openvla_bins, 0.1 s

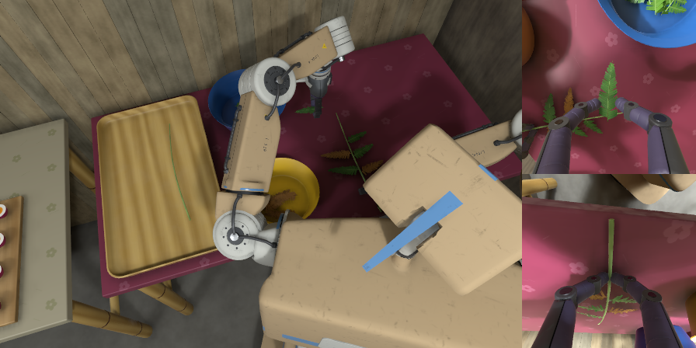R 312 38 1023, -9 9 99, -94 31 -11, 0, tips 0 -8 146, 0 9 146. L 158 -196 1047, 7 46 89, -8 -88 46, 19, tips 0 17 146, 0 -19 147. Base. Camera 949, -6 -48 -88

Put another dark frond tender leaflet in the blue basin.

128 128 128 128 128 128 0 128 128 128 128 128 128 112 121 131 131 126 122 10 128 128 128 128 128 128 128 128 128
